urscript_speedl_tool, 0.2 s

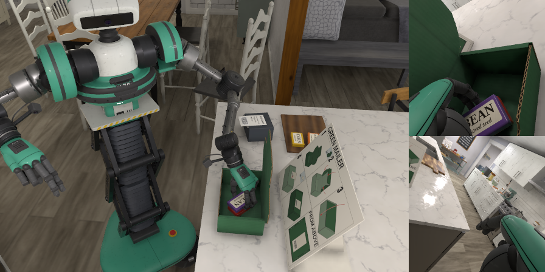R -396 630 605, 27 94 -21, 73 -34 -60, 96, tips 15 -12 123, 23 106 124, 6 106 125, -10 40 67, -21 39 60. L 128 924 808, 0 100 0, -63 0 78, 47, tips 15 -14 124, 23 -76 126, 6 -76 125, -10 -43 56, -22 -42 51. Base. Camera 961, 0 62 79, 100 0 0

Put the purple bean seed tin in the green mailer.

speedl(in_tool([0.000, 0.000, 0.000, 0.00, 0.00, 0.00]), a=5) # right
rq_move(0) # right
set_thumb([0.000, 0.000, 0.000]) # right
set_index([0.000, 0.000, 0.000]) # right
set_middle([0.000, 0.000, 0.000]) # right
set_ring([0.000, 0.000, 0.000]) # right
set_little([0.000, 0.000, 0.000]) # right
speedl(in_tool([0.000, 0.000, 0.025, 0.00, 0.00, 0.00]), a=5) # left
rq_move(168) # left
set_thumb([-0.006, 0.068, 0.015]) # left
set_index([0.004, -0.038, 0.007]) # left
set_middle([-0.001, -0.033, 0.010]) # left
set_ring([0.000, 0.000, 0.000]) # left
set_little([0.000, 0.000, 0.000]) # left
set_base([0.000, 0.000, 0.00])
